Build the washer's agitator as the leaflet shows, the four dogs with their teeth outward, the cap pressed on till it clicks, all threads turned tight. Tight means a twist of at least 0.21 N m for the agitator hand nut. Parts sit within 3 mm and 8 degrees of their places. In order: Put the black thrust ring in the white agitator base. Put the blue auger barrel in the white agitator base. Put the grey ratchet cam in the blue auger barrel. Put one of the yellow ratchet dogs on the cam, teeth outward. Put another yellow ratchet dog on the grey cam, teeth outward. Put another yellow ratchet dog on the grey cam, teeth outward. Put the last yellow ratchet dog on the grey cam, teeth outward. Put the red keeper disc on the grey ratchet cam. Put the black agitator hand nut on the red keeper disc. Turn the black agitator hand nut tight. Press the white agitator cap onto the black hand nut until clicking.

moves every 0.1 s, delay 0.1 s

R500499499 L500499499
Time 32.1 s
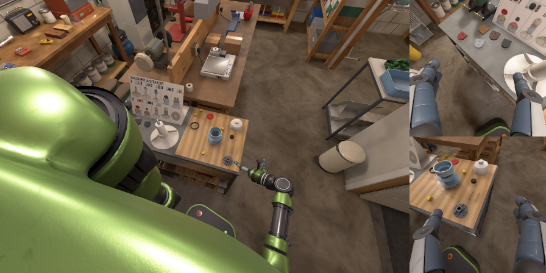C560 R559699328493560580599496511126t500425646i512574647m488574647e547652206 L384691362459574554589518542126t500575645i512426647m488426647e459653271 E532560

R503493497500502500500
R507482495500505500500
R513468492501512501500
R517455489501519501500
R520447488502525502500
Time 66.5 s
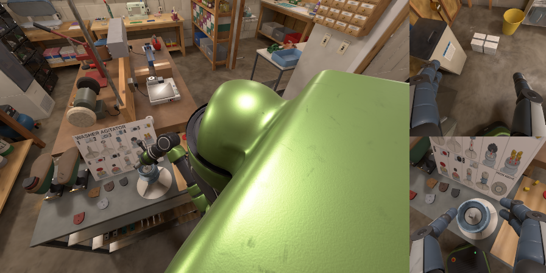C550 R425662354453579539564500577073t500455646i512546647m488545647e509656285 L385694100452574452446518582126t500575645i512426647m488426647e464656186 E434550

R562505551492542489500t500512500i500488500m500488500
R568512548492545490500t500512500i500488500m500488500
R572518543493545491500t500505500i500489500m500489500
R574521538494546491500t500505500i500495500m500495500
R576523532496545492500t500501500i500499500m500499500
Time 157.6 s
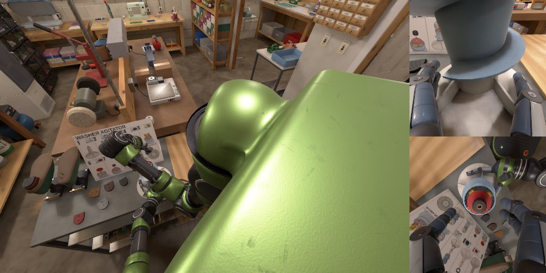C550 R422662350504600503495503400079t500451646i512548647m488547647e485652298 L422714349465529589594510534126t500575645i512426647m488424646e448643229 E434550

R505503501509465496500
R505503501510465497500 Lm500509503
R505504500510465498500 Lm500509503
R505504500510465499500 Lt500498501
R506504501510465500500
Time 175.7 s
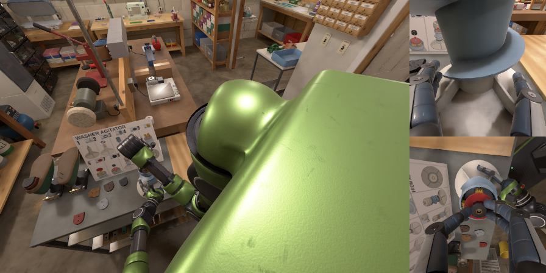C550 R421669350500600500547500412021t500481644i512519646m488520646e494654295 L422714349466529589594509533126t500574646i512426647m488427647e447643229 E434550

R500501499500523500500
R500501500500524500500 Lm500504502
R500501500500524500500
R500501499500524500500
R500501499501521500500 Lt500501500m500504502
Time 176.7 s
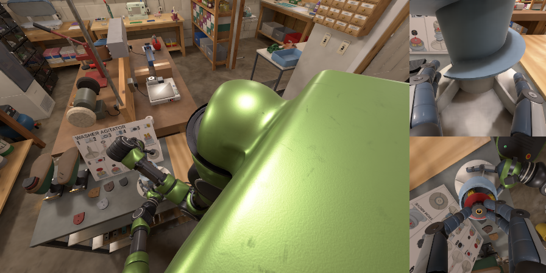C550 R421669350500600500496500400021t500481644i512519646m488520646e488653296 L422714349466529589594510533126t500576645i512426647m488424646e447643229 E434550

R499501499500509500500 Lt500498501
R500501499500509500500 Lm500508503
R499501500500508500500 Lt500497501
R499501500500508500500 Lm500509503
R499501500500509500500
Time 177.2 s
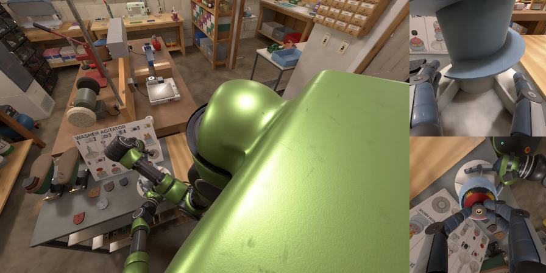C550 R421669350500600500486500401021t500481644i512519646m488520646e487653297 L422714349466529589594510533126t500575645i512426647m488426647e447643229 E434550

R499501500500509500500 Lt500498501
R499501500500509500500
R500500500500499500500 L500500500500500500500
Lm500505502
Lm500504502
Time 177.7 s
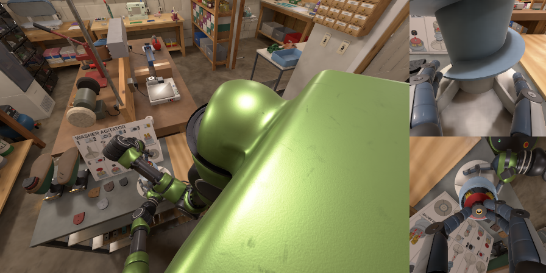C550 R421669350500600499479499402021t500481644i512519646m488520646e485652297 L422714349466529589594510533126t500575646i512426647m488428647e447643229 E434550

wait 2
Rt500518492i500483494m500484494 Lm500504502
Rt500505498i500495499m500495499
Rt500499500i500501500m500501500 Lm500504502
Rt500498500i500502500m500502500 Lm500504502
Rt500498500i500503500m500503500 Lt500499500
Rt500496500i500505500m500504500
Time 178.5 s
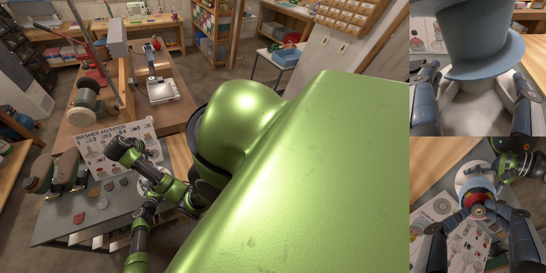C550 R422669350500600499481499402026t500478645i512521647m488522646e486652297 L422714349466529589594510533126t500575646i512426647m488426647e447643229 E434550

Rt500486501i500515500m500513500
Rt500479501i500521500m500520500
Rt500474501i500525500m500525500
Rt500473500i500527500m500527500
Rt500478500i500522500m500522500
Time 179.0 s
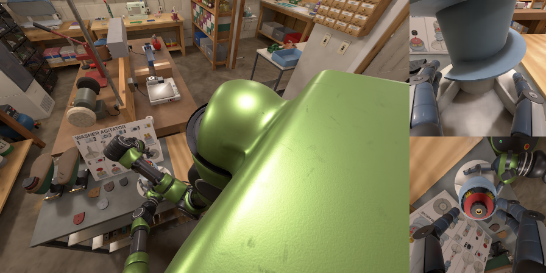C550 R422669350500600499481499402075t500453646i512545647m488546647e486652297 L422714349465529589594510533126t500575645i512426647m488426647e448643229 E434550

Rt500487499
Lt500500501
Lm500505501
hold
Lm500504501
R501497500500500501500 Lt500497501
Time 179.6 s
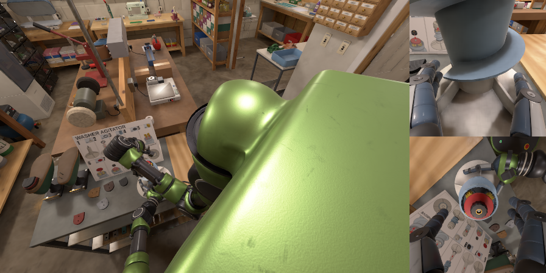C550 R422669350500600499481499402110t500436645i512563647m488563647e486652297 L422714349466529589594510533126t500577645i512426647m488428647e448643229 E434550

R502488500502501506500 Lm500502501
R507480504504504511500
R519482515504512517500 Lm500501501
R532490527503522521500
R543500538500531527500
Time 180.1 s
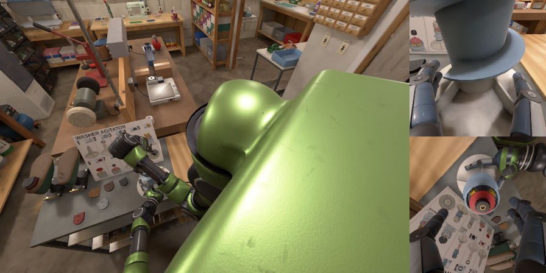C550 R425664353487599503474500403110t500436645i512563647m488563647e489653296 L422714349466529589594510533126t500575646i512426647m488426647e448643229 E434550

R548506543499538531500
R549509544498541533500
R547509541498543534500
R543510538497544534500
R541510536496544534500 Lm500503502
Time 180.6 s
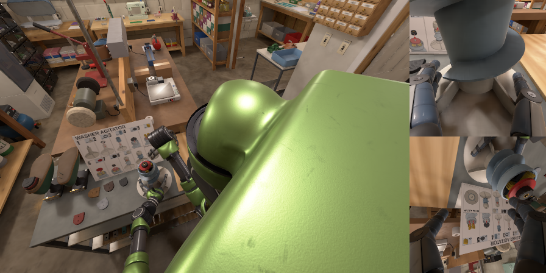C550 R442666370451585518433477430110t500436645i512563647m488563647e504656290 L422714349466529589594510533126t500575646i512426647m488426646e447643229 E434550

R539511534495543534500
R537511533495543534500
R536511531494543535500 Lt500499500
R534511530494543535500 Lm500505502
R534511530493543535500 Lm500506502
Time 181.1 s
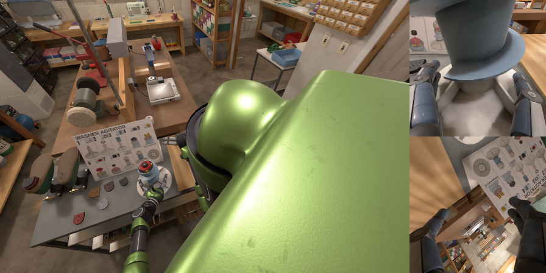C550 R457670385436559549426436479110t500436645i512563647m488563647e511656280 L422714349466529589594510533126t500575646i512426647m488424646e447643229 E434550

R533511530493542535500
R532511529492542536500
R531511529492541537500
R531510529491541537500
R531510529491541537500
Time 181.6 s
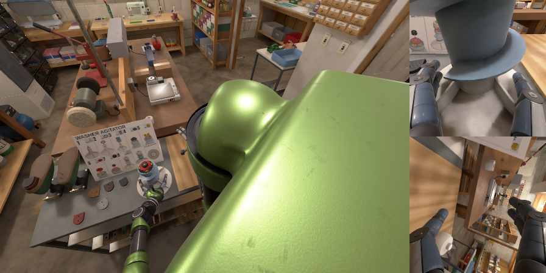C550 R470675398450536579467408521110t500436645i512563647m488563647e511655275 L422714349466529589594510533126t500574645i512426647m488427647e447643229 E434550

R531510530490540537500 Lt500500501
R530511530490539538500 Lm500502501
R531511531489539538500
R531512531489538539500 Lt500499500
R532511533489538539500
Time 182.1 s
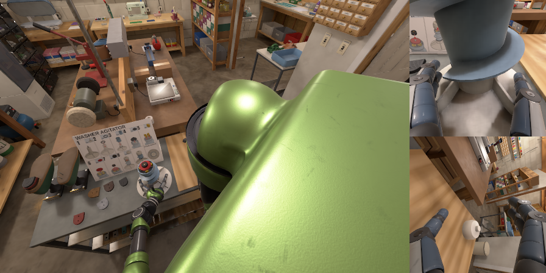C550 R484679412486530594541415533110t500436645i512563647m488563647e509656280 L422714349466529589594510533126t500576645i512426647m488426647e447643229 E434550

R533512533488537539500 Lt500498500
R534512535488537540500
R535513536487536540500 Lt500498501
R537514538487536540500
R539516540486535539500
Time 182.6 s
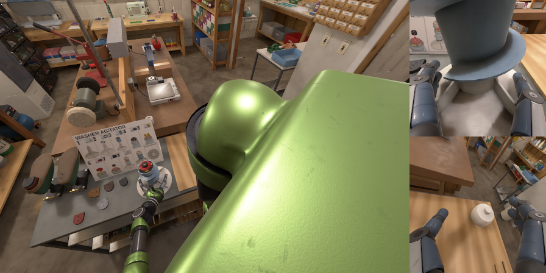C550 R497685425511544589587452513110t500436645i512563647m488563647e509656290 L422714349466529589594510533126t500575645i512426647m488426647e447643229 E434550

R539517540486532536500
R537519537487528531500
R530519530488522524500
R523518522490516518500
R514512512 Lt500499500
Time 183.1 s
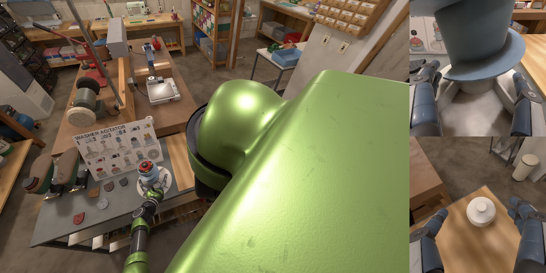C550 R512693440519567572597495478110t500436645i512563647m488563647e511653308 L422714349466529589594510533126t500575646i512426647m488426647e447643228 E434550

R507506505497505505500
Lt500500501
Lt500501500
hold
hold
R501505503 Lt500498501
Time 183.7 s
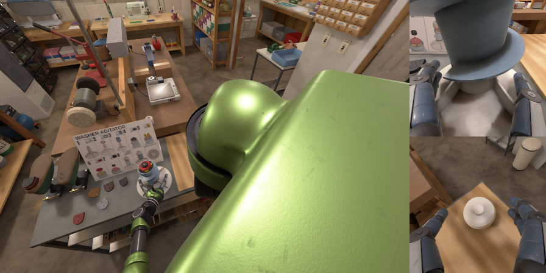C550 R514695442519571568596500472110t500436645i512563647m488563647e512651313 L422714349466529589594510533126t500576645i512426647m488426647e447643229 E434550

R502515508
R503525509
R502531506
R501532503
R501533500
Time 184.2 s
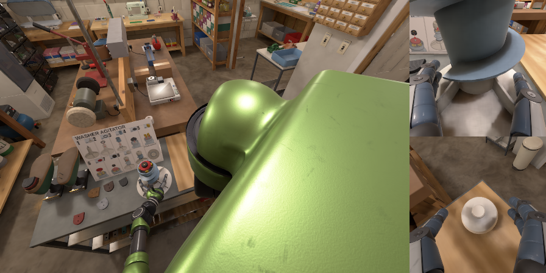C550 R515702445519571568596500472110t500436645i512563647m488563647e512650317 L422714349466529589594510533126t500576645i512426647m488426646e447643228 E434550

R500530499 Lm500503502
R500525499 Lt500498501
R500517499
Lm500505502
Lm500506502
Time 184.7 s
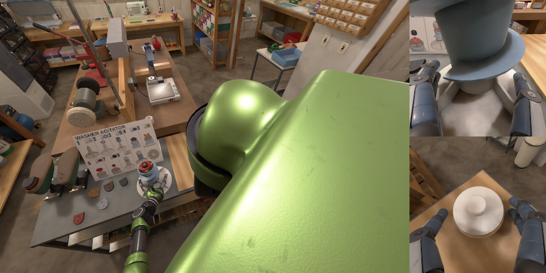C550 R515714445519571568596500472110t500436645i512563647m488563647e512649320 L422714349466529589594510533126t500576646i512426647m488424646e447643228 E434550

R501501499
Lt500497500m500505502
hold
R500499499t500506500i500497499m500496499 Lt500498500
Rt500513500i500490499m500489499
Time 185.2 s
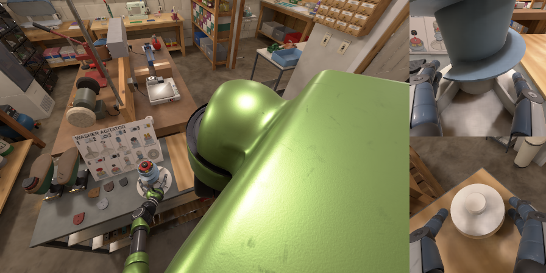C550 R515715445519571568596500472110t500436645i512563647m488563647e513649320 L421714349466529589594510533126t500573646i512426647m488426647e447643228 E434550

Rt500513500i500489500m500489500 Lt500501500
Rt500512500i500488500m500488500
Rt500505500i500488500m500489500 Lt500501500
Rt500507500i500495500m500494500
Rt500521499i500488500m500486500
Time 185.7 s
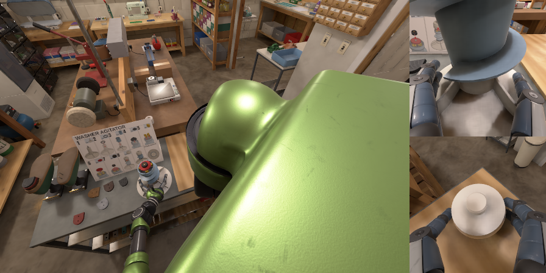C550 R515715445519571568596500472087t500448645i512551646m488552646e513649320 L421714349465529589594510533126t500574645i512426647m488427647e447643228 E434550

Rt500534496i500479500m500478500
Rt500535495i500477499m500475499
Rt500535494i500473498m500472498 Lm500503501
Ri500472498m500470498
Lt500500501
Lm500502501
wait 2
Lt500498501
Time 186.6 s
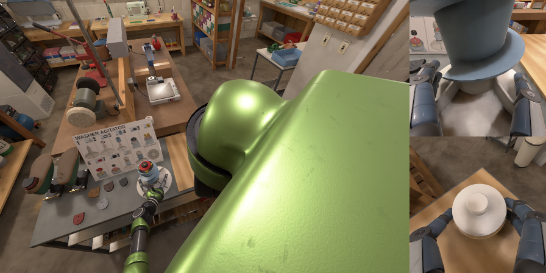C550 R515715445519571568596500472084t500451645i512552647m488552646e512649320 L422714349466529589594510533126t500577645i512426647m488426646e447643228 E434550

hold
R499499499 Lt500497501
hold
Lt500497501
Lm500503502
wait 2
R499486498500498500500 Lt500499500
R495472495500497500500
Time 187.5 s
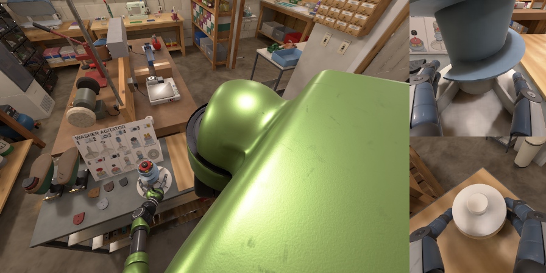C550 R515715445519571568596500472084t500451645i512552647m488552646e512649320 L422714349466529589594510533126t500575646i512426647m488424646e447643228 E434550

R484458487500494500500 Lm500506502
R471451476500490500500
R457450465500486500500 Lm500506502
R448451458500482500500 Lm500504502
R442455453500478500500
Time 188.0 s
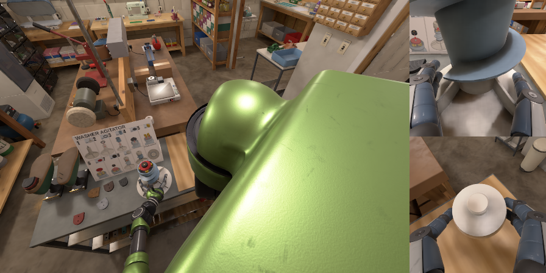C550 R505698437511571569599500484084t500451645i512552647m488552646e511652311 L421714349465529589594510533126t500574646i512426647m488427647e447643228 E434550

R440458452500475500500 Lt500501500
R439461451500473500500
R438463451500471500500
R437464450500470501500
R437465450500469501500 Lt500498501
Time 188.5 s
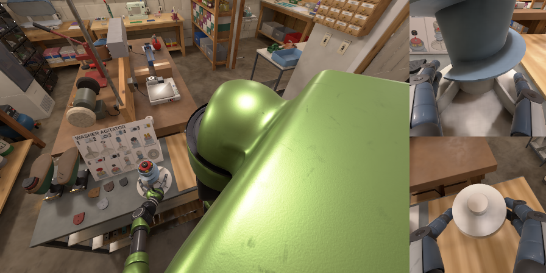C550 R480682418487571569598499519084t500451645i512552647m488552646e508655298 L422714349465529589594510533126t500576645i512426647m488426647e447643229 E434550

R436467449500468501500
R436468449500468500500
R435469449500469500500
R434470449500469501500
R434471449500470501500 Lm500504501
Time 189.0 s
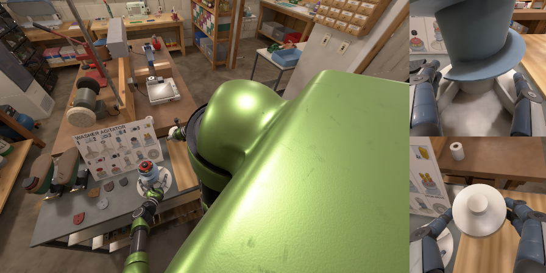C550 R453669398460571558581499558084t500451645i512552647m488552646e507655295 L422714349465529589594510533126t500576645i512426647m488426647e447643229 E434550

R433473449500472501500 Lt500498501
R433475449500474500500
R433477449499477501500
R437480452499480501500 Lm500502501
R443485456499484501500
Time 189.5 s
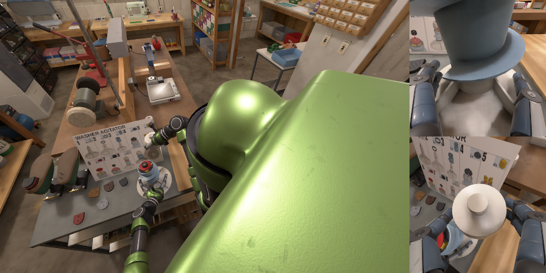C550 R426659377442571539556499583084t500451645i512552647m488552646e503655298 L422714349466529589594510533126t500575646i512426647m488427647e447643229 E434550

R454493464500488501500
R466499473500492501500
R479502483 Lm500502501
Lt500498500
hold
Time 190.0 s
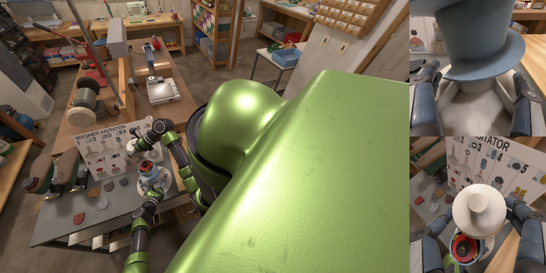C550 R410657365437571531544500590084t500451645i512552647m488552646e498654300 L422714349466529589594510533126t500575646i512426647m488427647e448643229 E434550

R500500498500499500500 Lt500499500m500502502
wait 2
Lt500501500m500504502
R500499500 Lm500505502
R501499498
R507500490 Lm500505502
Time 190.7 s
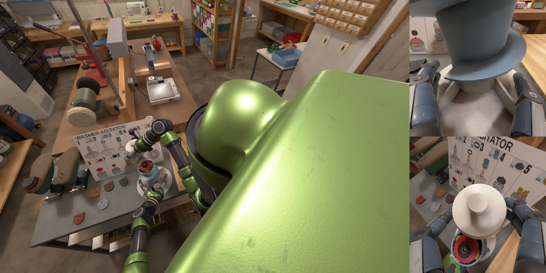C550 R410657365436571531543500590084t500451645i512552647m488552646e498654300 L422714349465529589594510533126t500575645i512426647m488424646e448643229 E434550

R515501479 Lm500505502
R524503467500500499500
R529505460
R527512462499500499500
R522520469499500499500 Lt500498501m500505501
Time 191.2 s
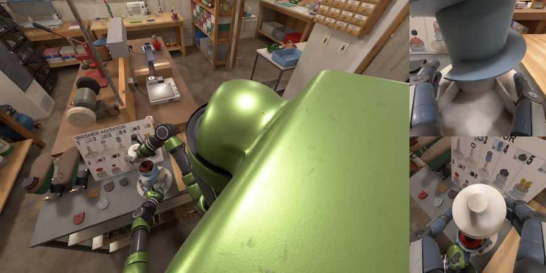C550 R416658356437571531543499590084t500451645i512552647m488552646e504656292 L422714349465529589594510533126t500576645i512426647m488426647e448643229 E434550

R513526481
R507529491
R503525497 Lm500502501
R501520498 Lm500501501
R501515499 Lm500501501
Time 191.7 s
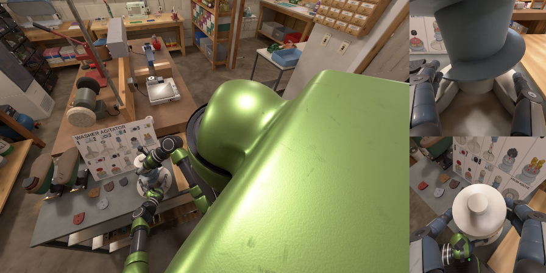C550 R422668349438572530543500590084t500451645i512552647m488552646e511656281 L422714349466529589594510533126t500575646i512426647m488428647e447643229 E434550

R500514499 Lm500501501
R501514499
R501517499
R501517500
Lt500501500
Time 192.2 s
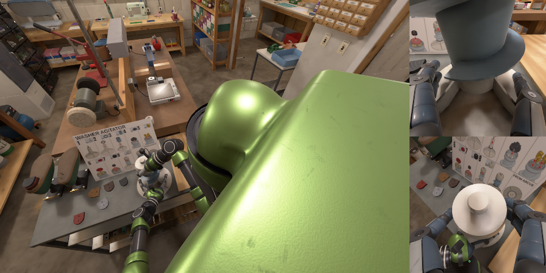C550 R421672349437571530543501590084t500452644i512552646m488552646e512656281 L421714349466529589594510533126t500574646i512426647m488426647e447643230 E434550

hold
hold
R500507500 Lt500499500
R500503500
R500498500
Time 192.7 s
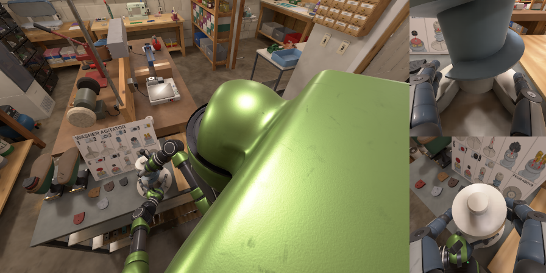C550 R421672349437571531543499590084t500451644i512552646m488552646e512656280 L421714349466529589594510533126t500575645i512426647m488426647e447643230 E434550

R500495500
R500494500
Lm500502501
R501496499 Lt500499501
hold
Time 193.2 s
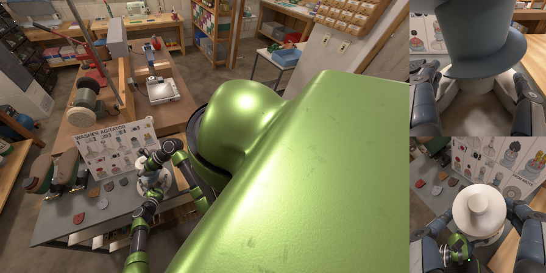C550 R422671349438572530543500590084t500452644i512552647m488552646e512656281 L422714349465529589594510533126t500575645i512426647m488426647e447643229 E434550

hold
hold
R501499499
Lt500498501
hold
Lm500503501
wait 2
Lt500498500
R500499499
Rt500524498i500480500m500479500 L501499497t500498500
Rt500507500i500494500m500494500 L502492494
Rt500499500i500501500m500501500 L504483489
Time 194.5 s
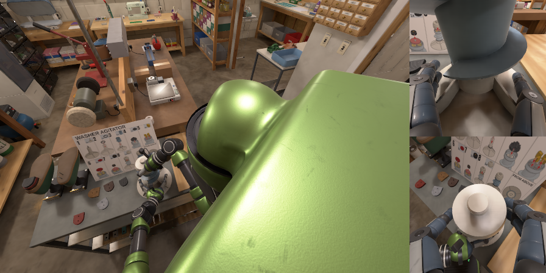C550 R422671349438572530543500590084t500451644i512552647m488553646e512656280 L422714349466529589594510533126t500574646i512426647m488426646e447643229 E434550

Rt500498500i500502500m500502500 L508475480500500499500t500501500
R501496498t500497500i500503500m500503500 L511470469498500498500t500502500m500499500
R501487498t500496500i500504500m500504500 L517467453495499495500
R501476498t500485500i500512500m500512500 L521466439492499493500m500498499
R501468498t500479501i500515501m500514501 L524466430489499491500
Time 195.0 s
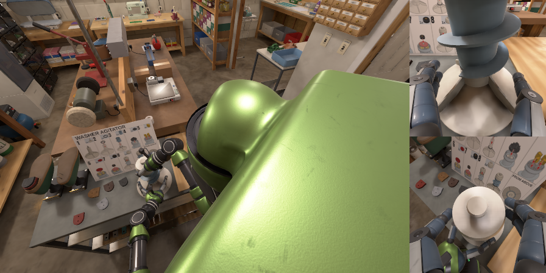C550 R422670348438572530543500590092t500447644i512556647m488556646e512656280 L425706340467532588594508533126t500575646i512426647m488427647e454652210 E434550

R502465498501500501500t500484502 L524468427488499490500
R506462495501500502500t500491501i500508500m500508500 L523470432489499491500
R512460491502500503500t500497499i500504499 L520473440491499492500
R519461486502500504500t500498499 L517477452494499495500
R524466482502500505500 L513482464496500497500
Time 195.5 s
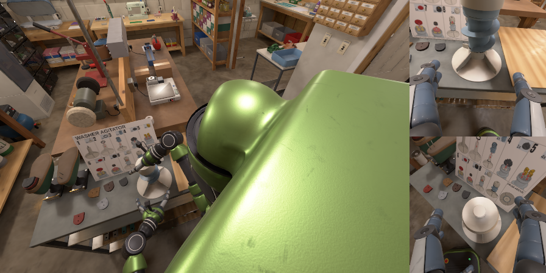C550 R423656348436571531543500590126t500426646i512573647m488573647e510656283 L434693313471549582594501533126t500575646i512426647m488426646e464656181 E434550

R524474482 L508489478498500498500
R521483485501500503500
R513491490 L502498496
R507496495
hold
